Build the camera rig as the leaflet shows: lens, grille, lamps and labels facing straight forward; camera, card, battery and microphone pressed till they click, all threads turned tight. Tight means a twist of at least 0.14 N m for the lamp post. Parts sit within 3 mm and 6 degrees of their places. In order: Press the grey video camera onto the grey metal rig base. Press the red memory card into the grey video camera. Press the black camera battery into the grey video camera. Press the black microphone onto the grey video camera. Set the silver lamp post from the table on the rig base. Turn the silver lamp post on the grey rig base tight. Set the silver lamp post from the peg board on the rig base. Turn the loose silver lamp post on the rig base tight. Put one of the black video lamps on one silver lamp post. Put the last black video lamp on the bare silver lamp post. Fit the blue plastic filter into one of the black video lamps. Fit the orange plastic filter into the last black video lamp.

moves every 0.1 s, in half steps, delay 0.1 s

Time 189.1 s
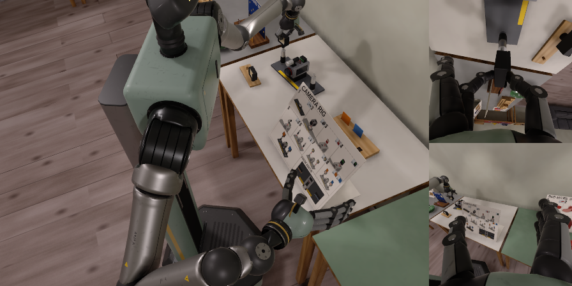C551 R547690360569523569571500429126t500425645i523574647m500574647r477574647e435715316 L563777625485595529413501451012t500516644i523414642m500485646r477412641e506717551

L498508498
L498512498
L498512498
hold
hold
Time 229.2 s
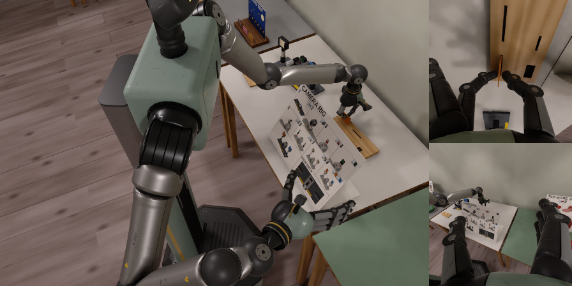C551 R547690359569523569571500429126t500425645i523574647m500574647r477574647e435715316 L618806517500600500410500456003t500510645i523398630m500489646r477397629e531728505

Lm500504500
Lt500499500m500501500
Lt500489494i500501501m500518491r500502501
Lt500478486i500504504m500533478r500504504
L498496500t500471480i500507506m500542467r500506505
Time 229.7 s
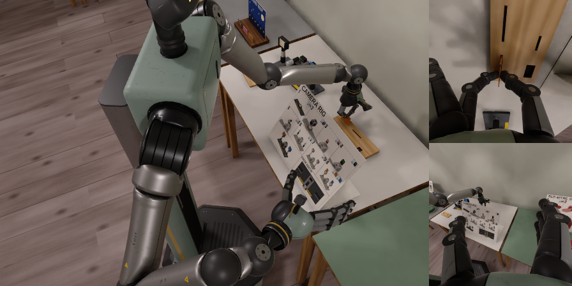C551 R547690359569523569571500429126t500425645i523574647m500574647r477574647e435715316 L618806517500600500410500456000t500506644i523399630m500492646r477400631e531728505

L498486500i500507506r500506505
L496474501i500507505r500506505
L496462501i500507505r500506505
L496454501r500507505
L498456500i500507504
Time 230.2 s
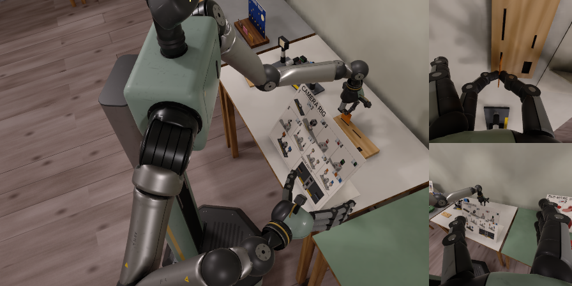C551 R547690359569523569571500429126t500425645i523574647m500574647r477574647e435715316 L618798517501600500410501456000t500505643i523409639m500493645r477408638e529730503

L498462500
L498478502i500505503r500503502
Li500505503r500503502
hold
hold
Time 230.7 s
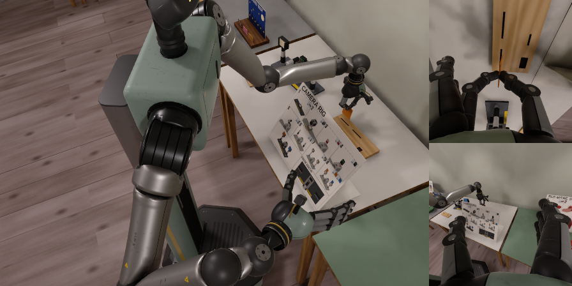C551 R547690359569523569571500429126t500425645i523574647m500574647r477574647e435715316 L618793517500600500410500456000t500505643i523417643m500493645r477413641e529730503

L487484515500500498500
L470470532501500496500
L451464552502500491500
L436462569504498487500
L428462579507498482500
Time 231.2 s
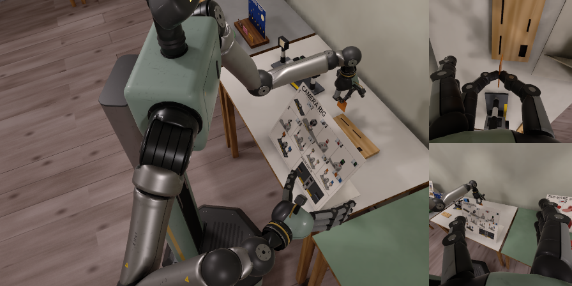C551 R547690359569523569571500429126t500425645i523574647m500574647r477574647e435715316 L609786527507600502411507456000t500505643i523418644m500493645r477414642e519736502

L426464580511498482500
L428466579513498481500
L430468579513498483500
L428470581513498485500
L432470580512498489500
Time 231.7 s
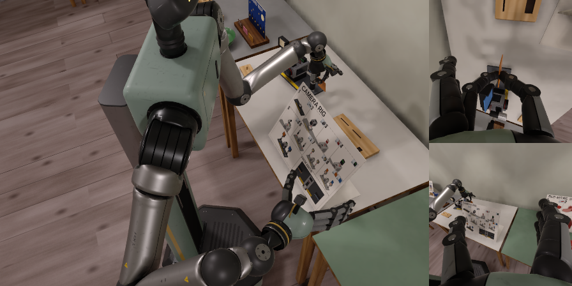C551 R547690359569523569571500429126t500425645i523574647m500574647r477574647e435715316 L589777549524596513414527456000t500505643i523418644m500493645r477414642e500742499

L432472580511498496500
L433472584511496502500
L437472586507496505500e512496512
L440472587503498507500e530492517
L442476591500498510500e539488531
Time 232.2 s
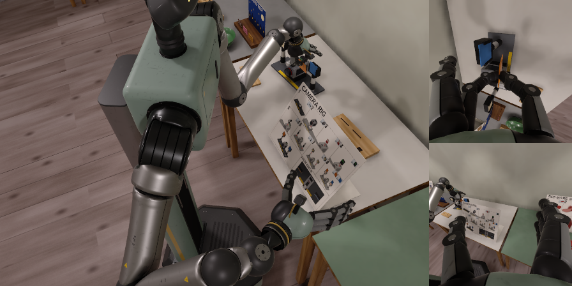C551 R547690359569523569571500429126t500425645i523574647m500574647r477574647e435715316 L572769572523595520415530457000t500505643i523418644m500493645r477414642e501742500

L449476595496498513500
L457476602490498512500
L463478605488498511500
L474480607487498509500
L483480609487498507500
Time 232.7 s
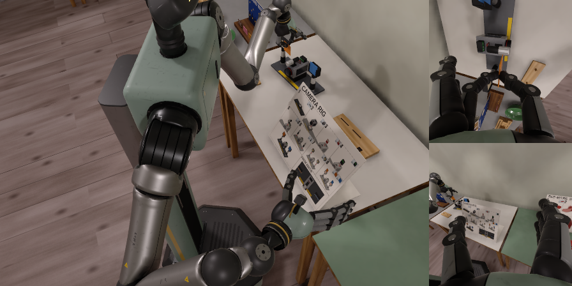C551 R547690359569523569571500429126t500425645i523574647m500574647r477574647e435715316 L561764599514598511413517453000t500505643i523418644m500493645r477414642e513734519

L492484607489500504500
L499488600491500504500
L502496575
L502500553
L500504522502500498500
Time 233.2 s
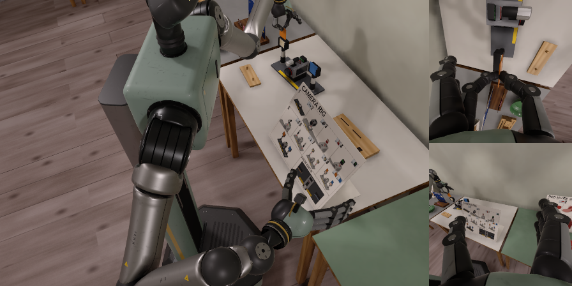C551 R547690360569523569571500429126t500425645i523574647m500574647r477574647e435715316 L561762622510599504413511452000t500505643i523418644m500493645r477414642e515720543

hold
hold
hold
hold
L498498500
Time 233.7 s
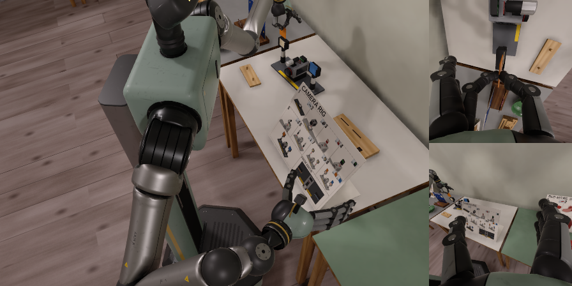C551 R547690360569523569571500429126t500425645i523574647m500574647r477574647e435715316 L561763623511599504413512452000t500505643i523418644m500493645r477414642e515720543

L498502500
L496510499498502502500
L496514499
L496512501498502500500
L496510499498502500500
